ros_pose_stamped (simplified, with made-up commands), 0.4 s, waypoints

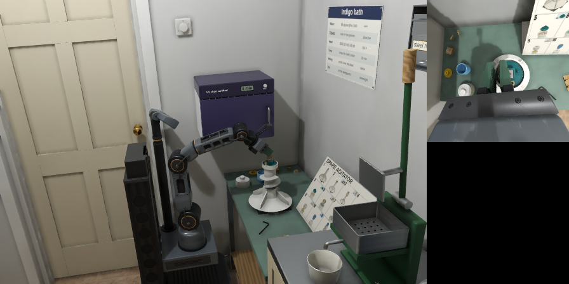R 473 -40 283, 73 9 -68, 14 -99 1, 11. Base. Camera 8 -1577 963, 12 93 -36, 99 -15 -6
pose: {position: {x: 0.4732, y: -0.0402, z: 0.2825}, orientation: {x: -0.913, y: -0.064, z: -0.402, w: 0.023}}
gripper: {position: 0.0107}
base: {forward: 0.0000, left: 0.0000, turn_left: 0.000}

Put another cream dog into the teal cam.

pose: {position: {x: 0.4730, y: -0.0400, z: 0.2753}, orientation: {x: -0.914, y: -0.065, z: -0.400, w: 0.022}}
gripper: {position: 0.0066}
